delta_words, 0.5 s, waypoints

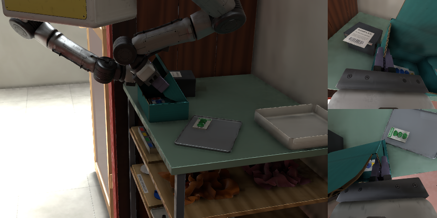R 0 439 1303, 68 71 16, 20 3 -98, 2. L -43 455 1486, 94 17 30, 31 -4 -95, 2. Base. Camera 563, 0 37 93, 100 -1 0

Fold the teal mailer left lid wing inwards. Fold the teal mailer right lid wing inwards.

R left 4 down 10 near 2 tipaway 2 tipright 5 close 2 L left 4 down 8 near 2 tipaway 1 tipright 4 close 2 B500500500
